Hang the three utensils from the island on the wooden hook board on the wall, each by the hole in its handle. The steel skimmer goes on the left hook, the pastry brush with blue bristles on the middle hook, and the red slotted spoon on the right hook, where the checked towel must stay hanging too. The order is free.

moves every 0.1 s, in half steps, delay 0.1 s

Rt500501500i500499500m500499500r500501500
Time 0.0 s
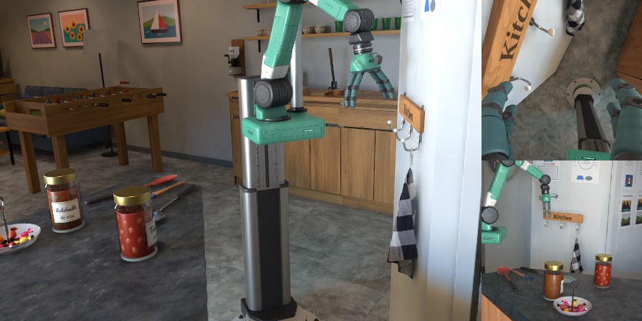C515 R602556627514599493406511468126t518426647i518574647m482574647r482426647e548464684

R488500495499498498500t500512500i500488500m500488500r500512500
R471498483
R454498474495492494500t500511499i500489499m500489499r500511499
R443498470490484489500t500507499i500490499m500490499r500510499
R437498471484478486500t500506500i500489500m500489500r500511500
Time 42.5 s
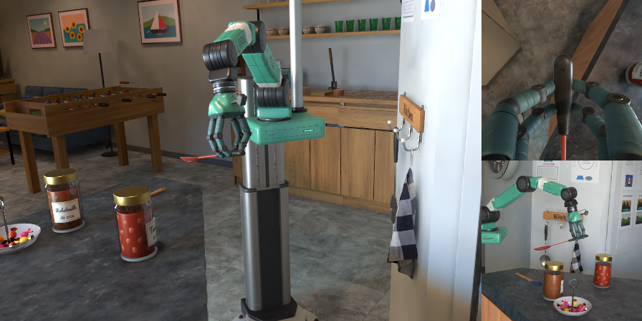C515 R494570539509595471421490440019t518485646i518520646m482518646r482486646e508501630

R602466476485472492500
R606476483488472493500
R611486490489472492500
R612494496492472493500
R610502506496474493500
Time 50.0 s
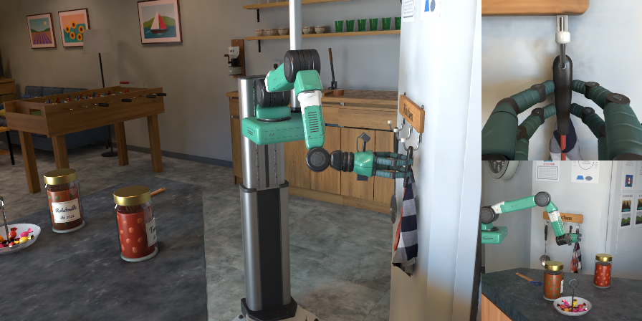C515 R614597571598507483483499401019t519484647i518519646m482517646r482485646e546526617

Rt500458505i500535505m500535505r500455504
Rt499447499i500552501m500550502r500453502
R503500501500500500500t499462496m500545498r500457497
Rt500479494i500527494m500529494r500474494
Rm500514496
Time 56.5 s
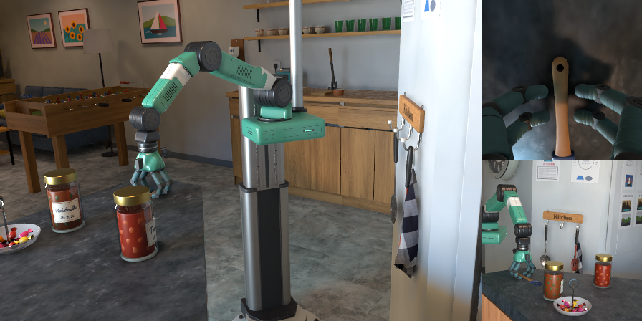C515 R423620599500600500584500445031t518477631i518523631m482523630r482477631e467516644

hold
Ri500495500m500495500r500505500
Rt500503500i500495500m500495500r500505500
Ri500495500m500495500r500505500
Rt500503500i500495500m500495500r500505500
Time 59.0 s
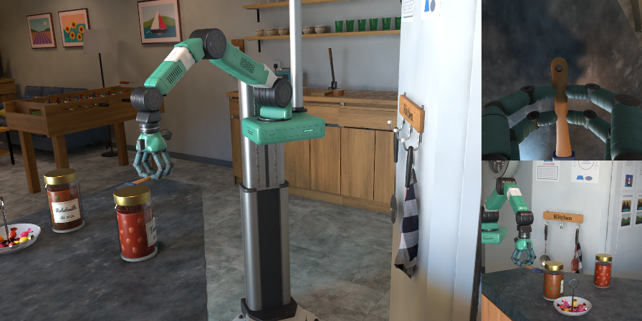C515 R426606598500600500584500445011t518485629i518512630m482512629r482486630e471506647

R514484497497500499500
R528468493494502496500
R543456488488504493500
R552456488480508487500
R557454485475512481500
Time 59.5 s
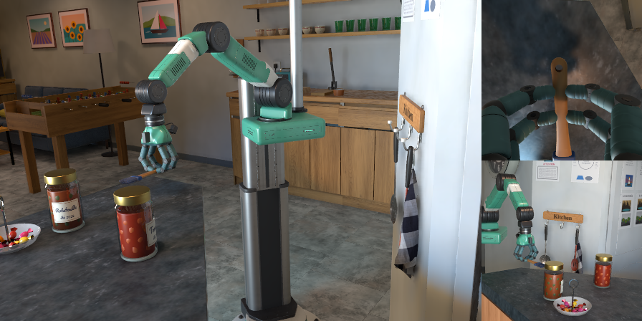C515 R434598596505600491582491443011t518485629i518512630m482512629r482486630e476498650

R558458487471514478500
R564460484471514477500
R570460483471516474500
R578460482475516472500
R583462483477516471500
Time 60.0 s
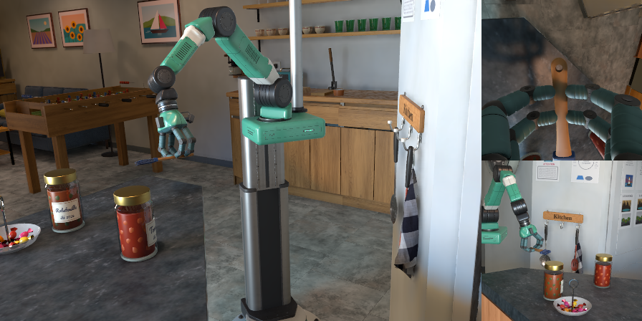C515 R452587591522591466568460438011t518485629i518512630m482512629r482486630e481487658

R594464482480516468500
R601464483484516468500
R606466483489516470500
R611468485497516470500
R613472489505514471500
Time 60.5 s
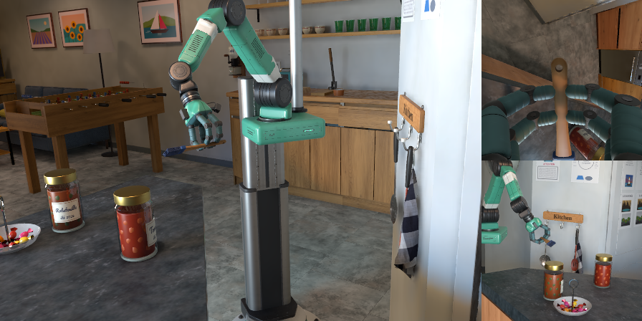C515 R479578586539578451545438436011t518485629i518512630m482512629r482486630e491479661

R614476491513512471500
R613480493519510475500
R614482495522508476500
R617486498526508476500
R614490501528510480500
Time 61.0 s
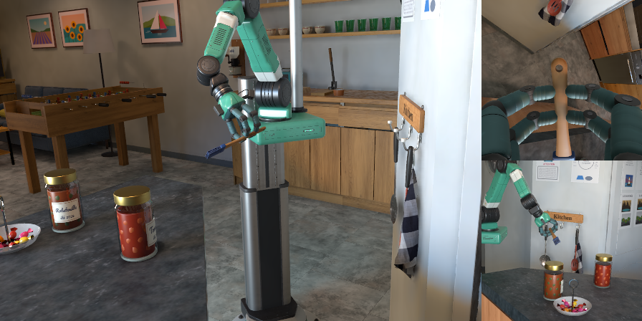C515 R510572585552576460523442422011t518485629i518512630m482512629r482486630e504475660

R615492503530510483500
R614494506527510487500
R614498510526512489500
R618500513526514494500
R617502516525514497500
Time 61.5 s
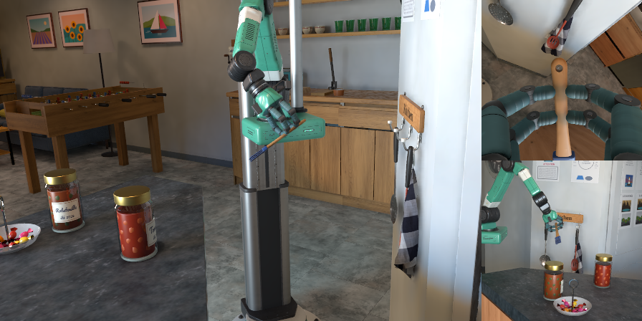C515 R541571588556578473509462408011t518485629i518512630m482512629r482486630e518472660

R614504519523514497500
R614510522524516499500
R616512523524516499500
R613514525522516500500
R612516527523516502500
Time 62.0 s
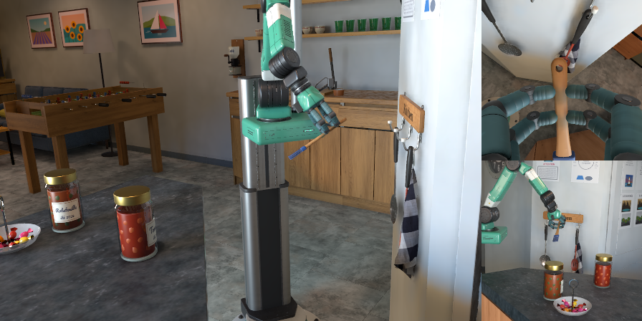C515 R571574594553583483495483402011t518485629i518512630m482512629r482486630e532471660

R608518529523514502500
R603520527521514503500
R591520526517512503500
R574518524511508504500
R555514517505504502500t500510494i500482488
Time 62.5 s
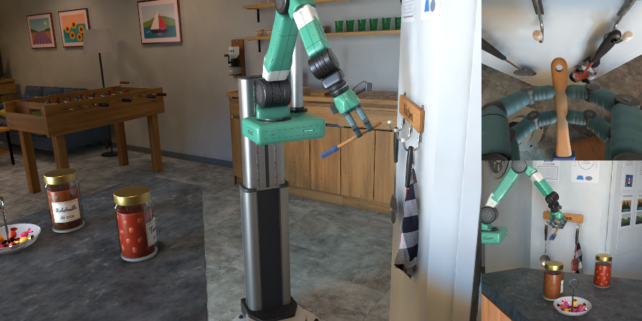C515 R596579601549587491484499401011t518485629i518512630m482512629r482486630e546474659

R538510510502502499500
R521504505
hold
hold
hold
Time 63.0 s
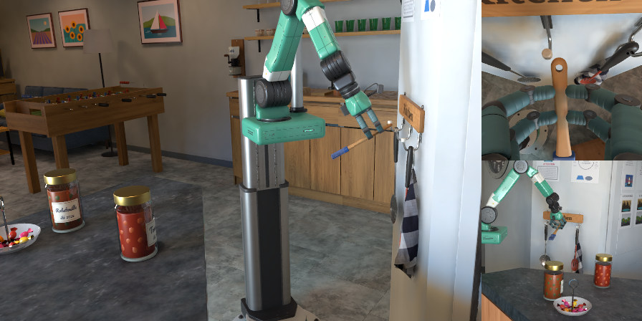C515 R601581603549587492484500401011t518485629i518512630m482512629r482486630e549474659

hold
hold
R502498508501500506500
R504496513504502512500
R512494519504502516500
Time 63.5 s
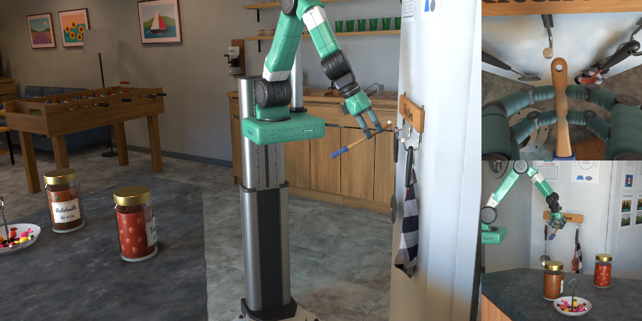C515 R601581604547588492483500401011t518485629i518512630m482512629r482486630e549474659

R515494517504502518500
R519496511503502514500
R520502504
R516508501
R511512499
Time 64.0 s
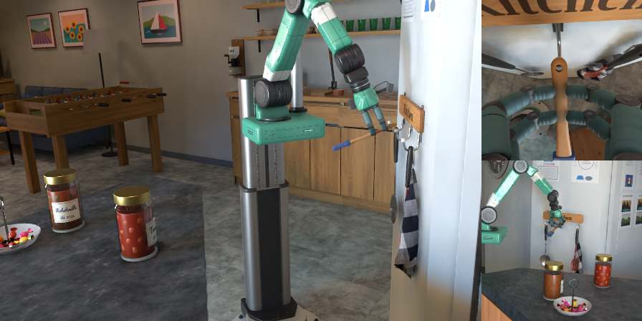C515 R605580606537593493482500402011t518485629i518512630m482512629r482486630e554474662

R508512498
R506514499
R504516500
R504516500
R504516500
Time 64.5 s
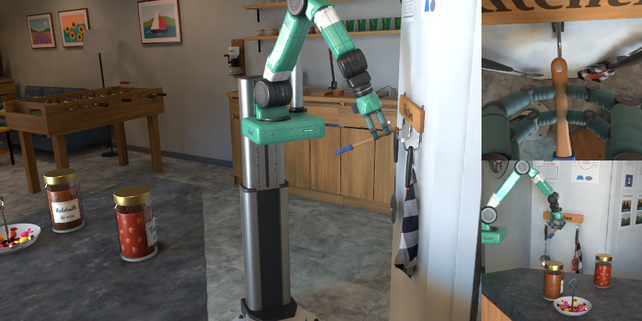C515 R607584606538592494482500402011t518485629i518512630m482512629r482486630e556476660

R504516498
R502512499
hold
hold
hold
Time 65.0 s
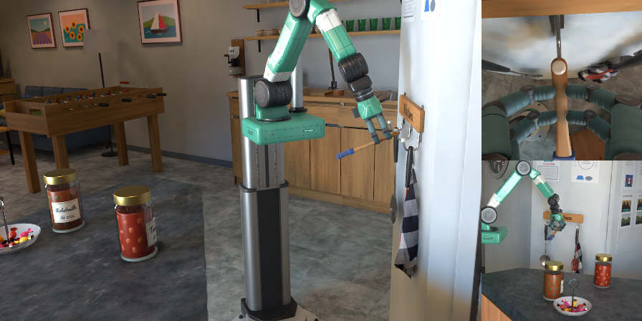C515 R607587606538592493482500402011t518485629i518512630m482512629r482486630e557477658

R502510499
R506520499501500497500
R509522500500500491500
R506516499497500486500
R504512500496500484500
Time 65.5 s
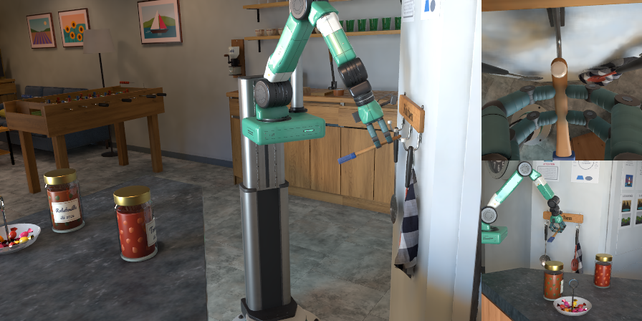C515 R609590606543590493482501402011t518485629i518512629m482512629r482486630e557479656

R504510498496500482500
R505510497497500481500
R504510500497500481500
R506508499496500479500
R506510499496500478500
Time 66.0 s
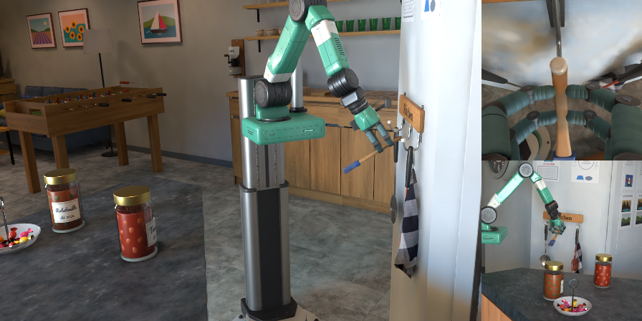C515 R610592606556583491482501402011t518485629i518512629m482512629r482486630e556480653

R508510498495500476500
R508510498496500473500
R513512498496500469500
R514514497494500465500
R514514497493500463500
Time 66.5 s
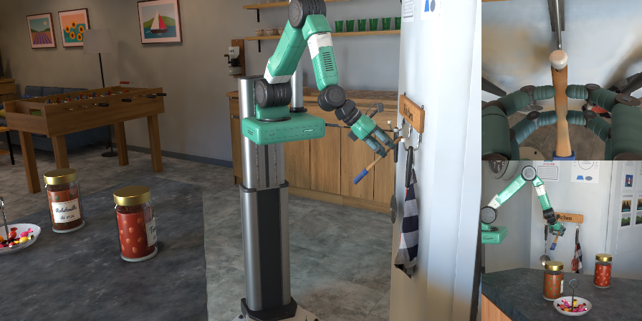C515 R614595605576563487482502402011t518485629i518512629m482512629r482486630e554487644

R516512496492500462500
R516510496492500462500
R518508496493500463500
R519508497495500462500
R519506497493500463500
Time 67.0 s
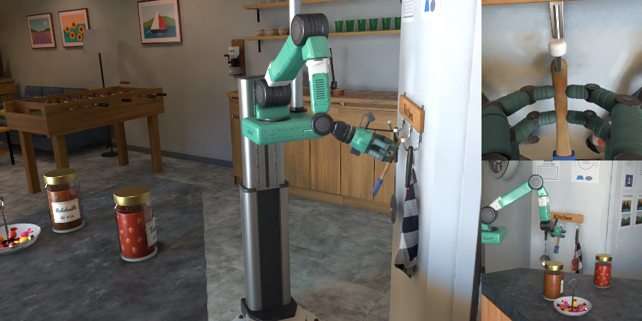C515 R619597604593533484482502402011t518485629i518512629m482512629r482486630e555502631

R519504497494498465500
R516504496494498470500
R513502498496500478500
R507502501497500486500t500508496i500486492m500486492r500515492
R503500501498500492500t500503499i500495498m500495498r500506498
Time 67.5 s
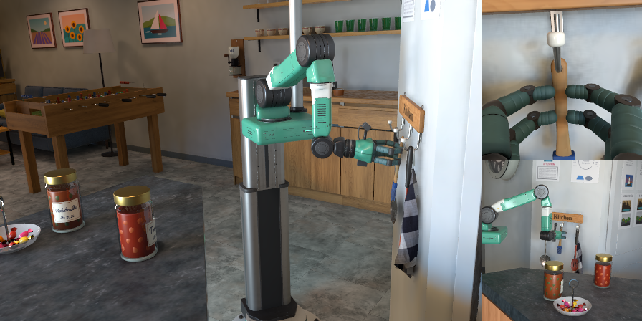C515 R622597604598509484483502401011t518485629i518512629m482513629r482486630e557516624

Rt500499500i500501500m500501500r500499500
Rt500497500i500503500m500503500r500497500
Rt500495499i500505499m500505499r500495499
Rt500491501i500510500m500509500r500492499
Rt500495501i500508501r500493500
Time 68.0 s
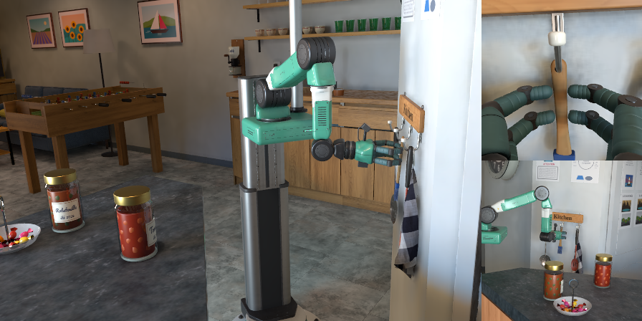C515 R622597603598508483483502401022t518479630i518518629m482518630r482481630e557517623

Rm500505501r500496501
hold
hold
hold
hold
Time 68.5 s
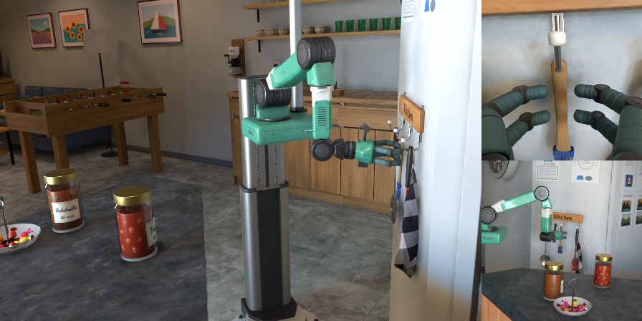C515 R622597603598508483483502401030t518477631i518523630m482523630r482477631e558517623

hold
R484500504t500493500i500507500m500507500r500493500
R465500506501500502500t500488506i500519513m500519513r500481513
R443494511503500505500t500478514i500528516m500528516r500472516
R432486511502500513500t500477515
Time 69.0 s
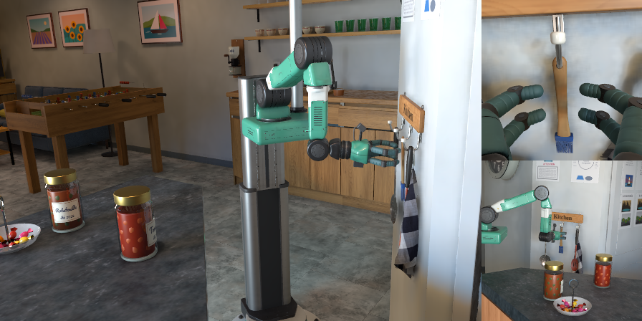C515 R616597605598510483483502401060t518464638i518540642m482540642r482460642e552515622

R430474512504500522500t500484509i500513505m500513505r500487505
R436466511506500530500r500496501
R440460510505500533500
R443462511505498533500t500498499
R448466508504498531500
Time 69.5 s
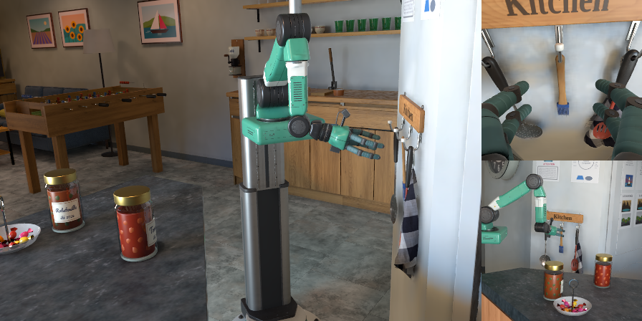C515 R600590607593532484482502402089t518449647i518553647m482553647r482447647e541498630

R454472507505500529500
R467478505504500522500
R477486503503500514500
R489494501
R496498500
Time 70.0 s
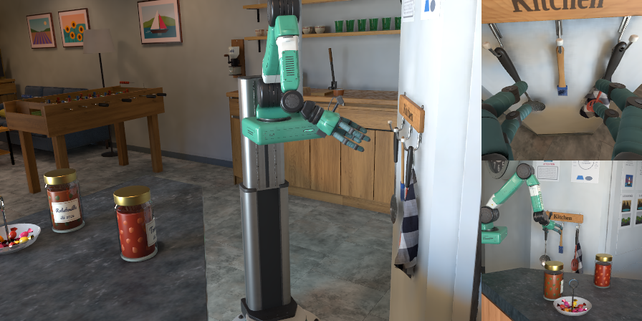C515 R591584609585550485482502402090t518447646i518553647m482553647r482447647e535483644

hold
hold
hold
hold
hold
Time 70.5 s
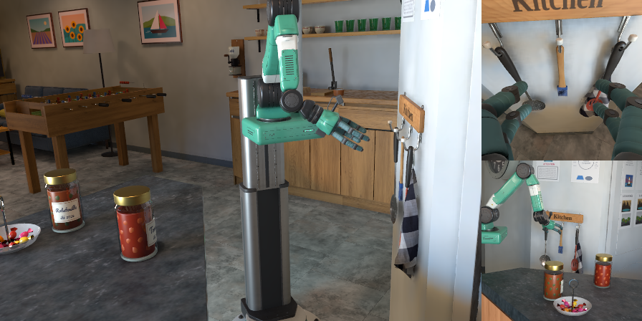C515 R590584609585550486482502402090t518447646i518553647m482553647r482447647e534482644

hold
hold
hold
hold
hold
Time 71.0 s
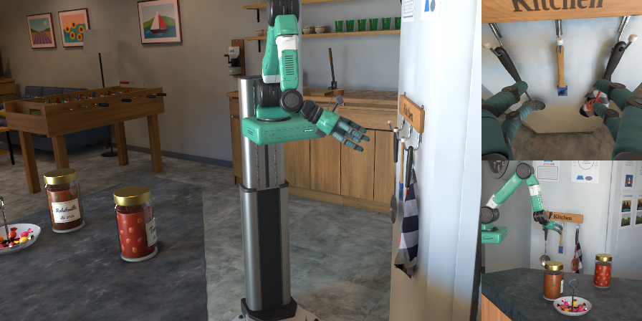C515 R590584609586550486482502402090t518447646i518553647m482553647r482447647e534482644

hold
hold
hold
hold
hold
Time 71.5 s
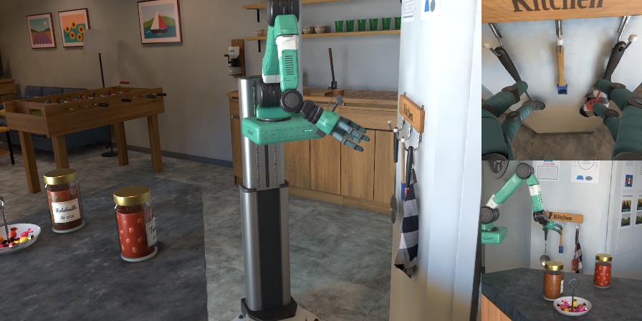C515 R590584609586550486482502402090t518447646i518553647m482553647r482447647e534482644

hold
hold
hold
hold
hold
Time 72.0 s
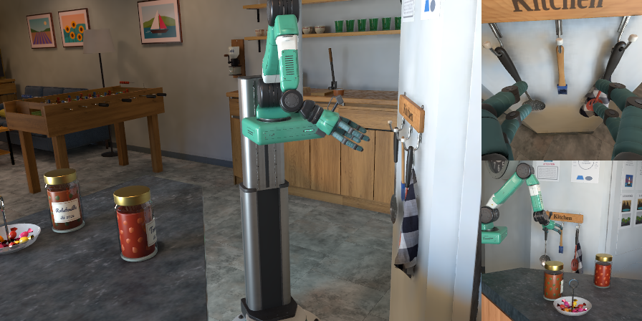C515 R590584609586550486482502402090t518447646i518553647m482553647r482447647e534482644

hold
hold
hold
hold
hold
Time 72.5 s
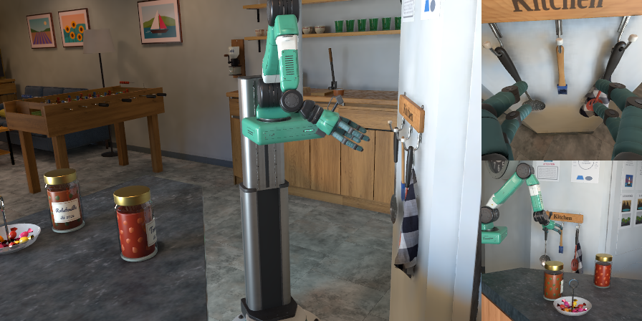C515 R590584609586550486482502402090t518447646i518553647m482553647r482447647e534482644

hold
hold
hold
hold
hold
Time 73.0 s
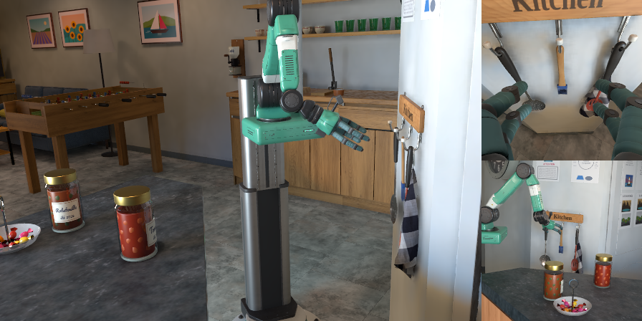C515 R590584609586550486482502402090t518447646i518553647m482553647r482447647e534482644

done
